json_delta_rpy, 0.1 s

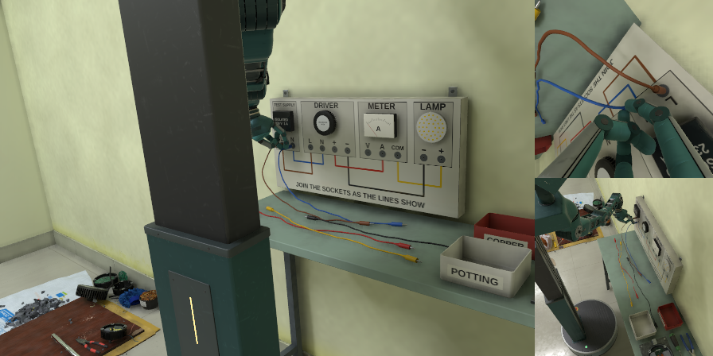R 561 341 1041, 65 -24 -72, 75 12 65, 17, tips 0 29 106, 9 5 154, -9 5 154. Base. Camera -645 -620 1357, 73 63 -26, 63 -77 -9

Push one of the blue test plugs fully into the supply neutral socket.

{}
